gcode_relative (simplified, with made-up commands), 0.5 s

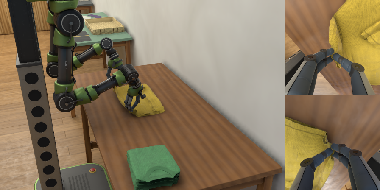R 366 -154 44, -22 10 -97, -89 -43 16, 0, tips 0 -8 145, 12 5 146, -12 4 147. L 335 137 93, -23 -7 -97, 85 -51 -16, 0, tips 0 8 145, 12 -5 147, -12 -4 147. Base. Camera -49 -1675 876, 27 86 -43, 95 -31 -3

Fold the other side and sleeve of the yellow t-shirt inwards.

T1 G91 G1 X12.6 Y-1.5 Z2.9 A2.0 B6.6 C-0.4 S0.0
T2 G91 G1 X39.1 Y-1.4 Z22.6 A-1.4 B5.9 C0.4 S0.0
